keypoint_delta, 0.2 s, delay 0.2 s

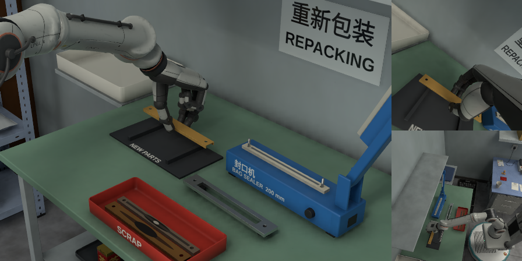R -43 729 1376, 2 100 0, 75 -2 66, 22, tips 21 43 177, 33 86 178, 9 86 178, -14 58 81, -31 59 73. Base. Camera 791, 0 48 88, 100 0 0

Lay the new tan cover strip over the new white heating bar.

R564468443510499510488500491t501511497i499494498m500494498r499503498l500501499
